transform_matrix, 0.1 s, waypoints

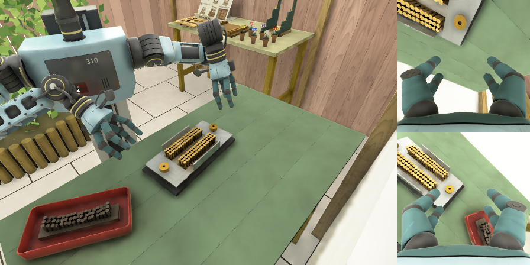R 410 83 164, 53 59 -62, 85 -41 33, 81, tips 18 -49 131, 19 48 131, -19 49 131, -19 -49 131. L 318 435 164, 29 18 -94, -80 59 -13, 81, tips 19 49 131, 19 -49 131, -19 -49 131, -19 48 131. Base. Camera 916 107 582, -72 26 -64, 36 93 -3
right matrix: 0.063 0.849 0.525 0.410 0.696 -0.414 0.586 0.083 0.715 0.329 -0.617 0.164; gripper: 0.081; thumb: 0.018 -0.049 0.131; index: 0.019 0.048 0.131; middle: -0.019 0.049 0.131; ring: -0.019 -0.049 0.131
left matrix: -0.533 -0.796 0.289 0.318 -0.786 0.591 0.178 0.435 -0.312 -0.132 -0.941 0.164; gripper: 0.081; thumb: 0.019 0.049 0.131; index: 0.019 -0.049 0.131; middle: -0.019 -0.049 0.131; ring: -0.019 0.048 0.131
base: 0.000 0.000 0.000

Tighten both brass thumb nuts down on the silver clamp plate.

done
